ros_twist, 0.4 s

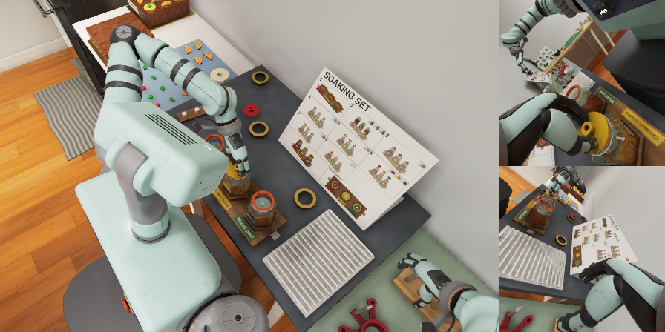R 442 -371 1053, 0 0 -100, 51 86 0, 67, tips 13 0 104, 20 79 106, 6 79 106. L 337 127 980, 0 0 -100, 2 100 0, 28, tips 12 -19 105, 20 -59 105, 6 -60 106. Base. Camera 65 -275 1745, 33 42 -84, 81 -59 2

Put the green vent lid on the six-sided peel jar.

right_twist: {linear: {x: 0.000, y: 0.000, z: 0.000}, angular: {x: 0.00, y: 0.00, z: 0.00}}
right_gripper: {position: 0.067}
right_thumb: {thumb_x: 0.000, thumb_y: 0.000, thumb_z: 0.000}
right_index: {index_x: 0.000, index_y: 0.000, index_z: 0.000}
right_middle: {middle_x: 0.000, middle_y: 0.000, middle_z: 0.000}
left_twist: {linear: {x: 0.001, y: 0.008, z: 0.056}, angular: {x: 0.00, y: 0.00, z: 0.02}}
left_gripper: {position: 0.029}
left_thumb: {thumb_x: 0.002, thumb_y: 0.003, thumb_z: 0.000}
left_index: {index_x: 0.000, index_y: 0.000, index_z: 0.000}
left_middle: {middle_x: 0.000, middle_y: 0.000, middle_z: 0.000}
cmd_vel: {linear: {x: 0.000, y: 0.000}, angular: {z: 0.000}}
